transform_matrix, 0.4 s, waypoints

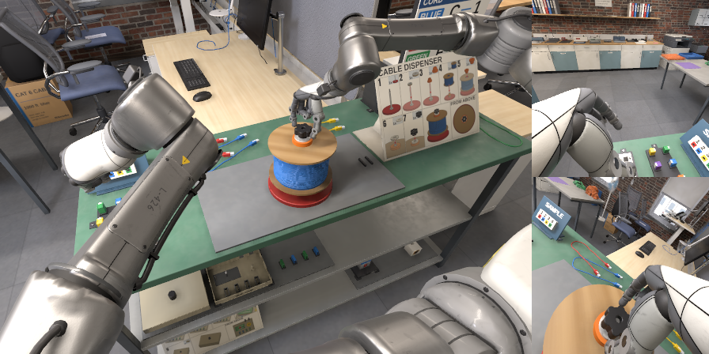R 625 121 1067, -2 13 -99, 97 24 1, 36, tips 13 15 134, 16 86 136, 7 47 80, -11 43 71. L 529 584 1164, 57 7 -82, 13 -99 0, 34, tips 13 -16 134, 17 -86 136, 7 -47 80, -11 -44 71. Base. Camera 31 444 1526, 68 -24 -69, -36 -93 -3
right matrix: -0.242 0.970 -0.024 0.625 0.962 0.243 0.126 0.121 0.128 0.007 -0.992 1.067; gripper: 0.036; thumb: 0.013 0.015 0.134; index: 0.016 0.086 0.136; middle: 0.007 0.047 0.080; ring: -0.011 0.043 0.071
left matrix: 0.810 0.126 0.573 0.529 0.101 -0.992 0.075 0.584 0.578 -0.002 -0.816 1.164; gripper: 0.034; thumb: 0.013 -0.016 0.134; index: 0.017 -0.086 0.136; middle: 0.007 -0.047 0.080; ring: -0.011 -0.044 0.071
base: 0.000 0.000 0.000

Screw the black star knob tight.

right matrix: -0.667 0.740 -0.083 0.626 0.733 0.672 0.105 0.121 0.134 0.009 -0.991 1.067; gripper: 0.032; thumb: 0.014 0.017 0.134; index: 0.016 0.082 0.136; ring: -0.011 0.043 0.070
left matrix: 0.810 0.126 0.573 0.529 0.102 -0.992 0.075 0.585 0.578 -0.002 -0.816 1.164; gripper: 0.035
